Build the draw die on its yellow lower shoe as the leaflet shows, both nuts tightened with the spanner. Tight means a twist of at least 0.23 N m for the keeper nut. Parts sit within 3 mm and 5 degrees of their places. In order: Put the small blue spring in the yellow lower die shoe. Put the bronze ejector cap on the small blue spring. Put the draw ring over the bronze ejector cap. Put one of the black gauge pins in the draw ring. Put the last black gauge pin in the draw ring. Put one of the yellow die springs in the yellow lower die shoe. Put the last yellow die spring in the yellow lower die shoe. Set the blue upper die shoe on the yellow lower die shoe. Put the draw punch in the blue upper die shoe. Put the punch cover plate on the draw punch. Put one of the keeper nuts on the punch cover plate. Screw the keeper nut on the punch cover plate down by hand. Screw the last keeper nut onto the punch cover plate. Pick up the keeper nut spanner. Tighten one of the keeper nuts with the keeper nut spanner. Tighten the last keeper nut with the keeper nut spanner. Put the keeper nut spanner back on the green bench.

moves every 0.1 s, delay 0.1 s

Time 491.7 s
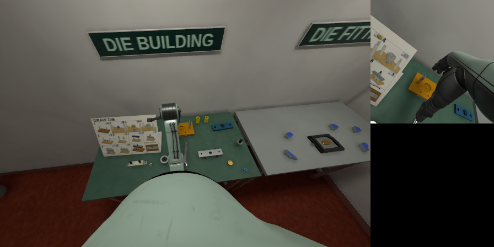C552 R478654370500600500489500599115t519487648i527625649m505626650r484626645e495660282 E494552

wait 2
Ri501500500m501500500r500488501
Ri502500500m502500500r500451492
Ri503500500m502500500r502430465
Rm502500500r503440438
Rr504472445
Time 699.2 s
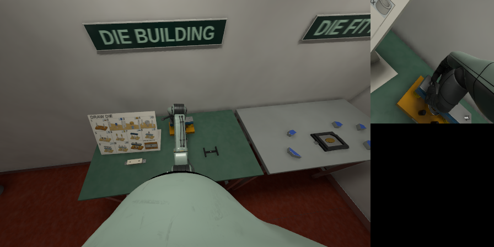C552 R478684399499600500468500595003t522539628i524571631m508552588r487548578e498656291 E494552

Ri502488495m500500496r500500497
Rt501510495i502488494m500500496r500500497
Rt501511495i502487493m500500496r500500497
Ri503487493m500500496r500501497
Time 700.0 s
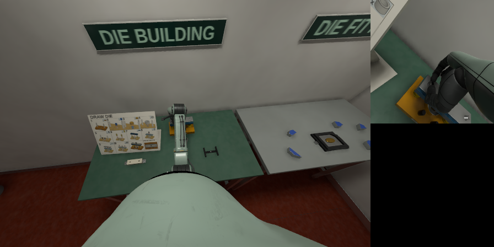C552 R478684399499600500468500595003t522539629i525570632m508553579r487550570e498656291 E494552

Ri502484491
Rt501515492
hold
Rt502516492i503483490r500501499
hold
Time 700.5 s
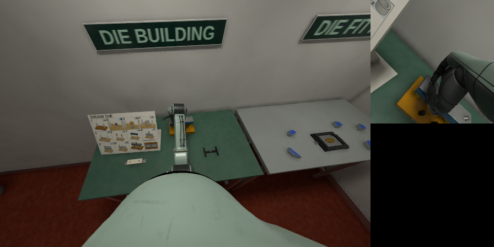C552 R478684399499600500468500595003t522539629i524570632m508553579r487550570e498656291 E494552

Rt502517491i502482489m500501499
hold
Rt504518490r500500499
Rt505519490i504482488m500500499
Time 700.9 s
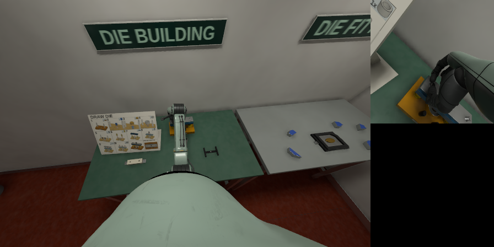C552 R478684399499600500468500595003t519539629i524569631m508554578r487551569e499656291 E494552

hold
Rt505520489i504481487m500500499r500500499
R502500500
R501500500
hold
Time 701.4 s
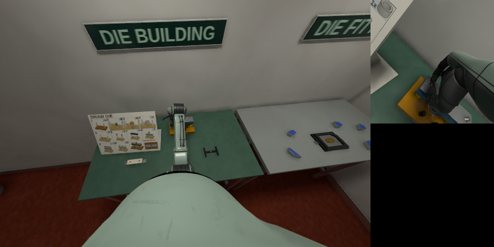C552 R478684399499600500468500595003t520539629i525569631m508554577r487551568e498656291 E494552

hold
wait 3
R501500500500501500500
R501500500500503500500
R501500500500504500500
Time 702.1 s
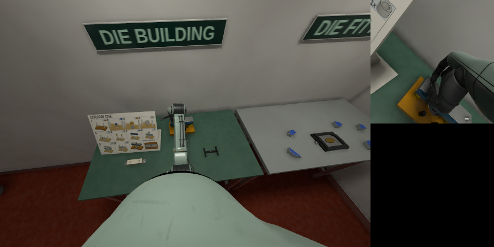C552 R478684399499600500470500595003t520539629i526569631m508554577r487551568e498656291 E494552

R501500500500504500500
R501500500500504500500
R500500500500499500500
R500500500500497500500
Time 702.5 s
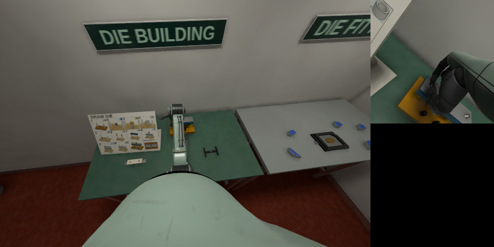C552 R478684399500600500472500596003t520539629i526569631m508554577r487551568e498656291 E494552

hold
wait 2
Rt502511495i501489494
Rt501500500i500499500
Rt500499500i500501500
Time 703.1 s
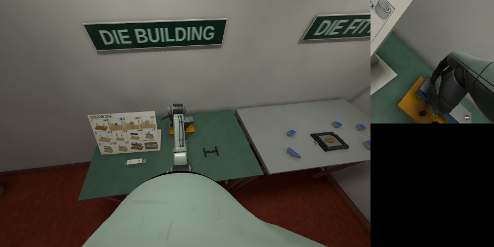C552 R477684399499600500470500596003t520539629i525569631m508554577r487551568e498656291 E494552

hold
Rt500498500i500502500
Rt500498500i500502500
Rt500495500i500505500m500500501r500500501
Rt501493500i498510499m500499506r500498505
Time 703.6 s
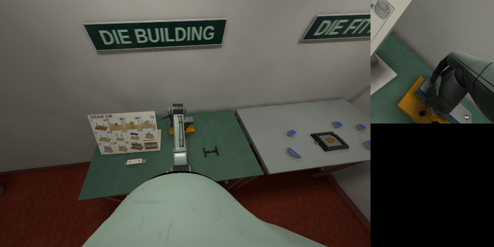C552 R477684399499600500471500596008t520536629i525572631m508554577r487551568e498656291 E494552

Rt502491500i498512499m500498509r500497508
Rt502495500i498508499m500499509r500498508
Rt501499500m500500506r500499506
Rm499500504r500500504
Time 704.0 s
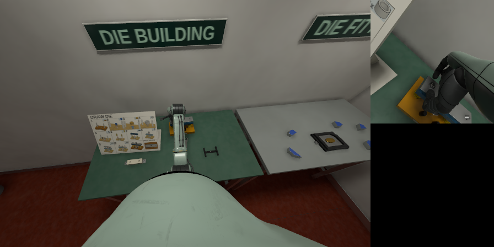C552 R477684399499600500471500596020t522528629i523583630m508552586r487548576e498656291 E494552

hold
Rm500500501
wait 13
R500500500500499500500
hold
R500500500500499500500
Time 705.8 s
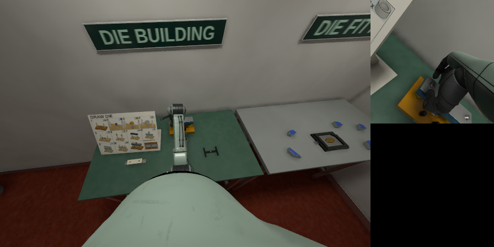C552 R477684399499600500470500595019t522529629i523583630m508552589r487548579e498656291 E494552

hold
R500500500500499500500
hold
R500500500500499500500
